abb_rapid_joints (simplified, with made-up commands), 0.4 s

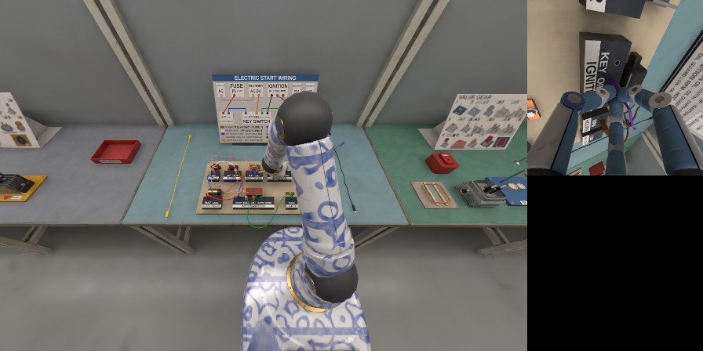R joints -22 35 -3 125 -105 18 142, 530 76 69, 49 -18 -85, 80 -30 52, 3, tips 0 -7 146, 6 7 144, -9 7 145. Torso joints 577. Base. Head 0 55. Camera 11 151 770, 57 0 -82, 0 -100 0
MoveAbsJ [-22.2,34.6,-3.4,125.1,-104.7,18.3,141.6], v10, fine, tool0;
g_MoveTo 3.1;
Set_thumb [0.0,-7.4,146.4];
Set_index [6.1,7.5,143.9];
Set_middle [-8.9,7.3,144.8];
Set_torso [576.7];
Set_base [0.0,0.0,0.0];
Set_head [0.0,55.0];

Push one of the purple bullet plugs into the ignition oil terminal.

MoveAbsJ [-22.8,33.5,-4.6,124.7,-99.4,16.7,136.0], v20, fine, tool0;
g_MoveTo 0.0;
Set_thumb [0.0,-7.9,146.4];
Set_index [-6.9,-1.0,134.7];
Set_middle [-0.9,3.3,140.8];
Set_base [0.0,-0.1,0.0];
